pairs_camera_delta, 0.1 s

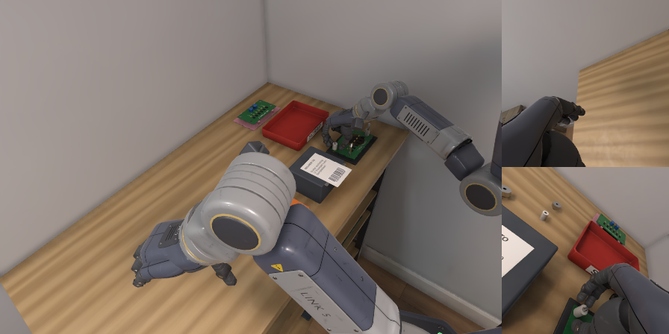R 262 -71 966, 8 70 71, -77 -41 50, 23, tips 15 28 125, 23 66 125, 6 66 126, -10 40 66, -21 39 60. L -86 149 456, 9 70 71, 96 14 -26, 96, tips 15 12 123, 21 -106 124, 4 -106 125, -13 -107 122, -28 -104 102. Base. Camera 697, -9 -70 -71

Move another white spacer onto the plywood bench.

R: position x=+0 y=+0 z=+0 rotation rx=+0.0 ry=+0.2 rz=+0.2 grip=-9 thumb thumb_x=+0 thumb_y=+5 thumb_z=+0 index index_x=+0 index_y=-5 index_z=+0 middle middle_x=+0 middle_y=-6 middle_z=+0 ring ring_x=+0 ring_y=+0 ring_z=+0 little little_x=+0 little_y=+0 little_z=+0 | L: position x=+0 y=+0 z=+0 rotation rx=+0.0 ry=+0.0 rz=+0.0 | base forward=+0 left=+0 turn_left=+0.0
